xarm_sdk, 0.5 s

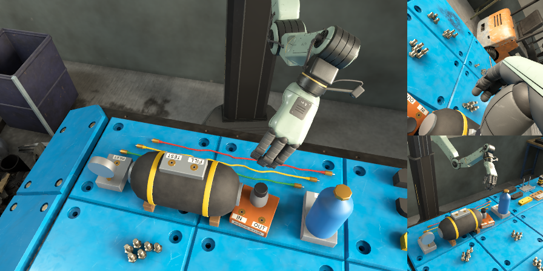R 758 -76 1149, -15 -31 -94, 90 -43 0, 75, tips 20 9 149, 27 103 150, 5 103 150, -16 104 145. Base. Camera 1201 -238 1790, -60 -1 -80, 2 100 -3
arm.set_servo_cartesian([758.2, -76.1, 1149.4, -179.8, 19.9, 64.5])
arm.set_gripper_position(553)
arm.move_thumb(19.7, 9.0, 148.6)
arm.move_index(27.1, 102.8, 150.0)
arm.move_middle(5.2, 103.2, 149.8)
arm.move_ring(-16.1, 103.9, 145.4)
base.move(0.0, 0.0, 0.0)

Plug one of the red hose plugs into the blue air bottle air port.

arm.set_servo_cartesian([758.3, -75.7, 1095.0, -179.8, 19.9, 64.5])
arm.set_gripper_position(556)
arm.move_thumb(19.8, 8.8, 148.6)
arm.move_index(27.1, 102.8, 149.8)
arm.move_middle(5.2, 102.8, 149.8)
arm.move_ring(-16.1, 104.1, 145.4)
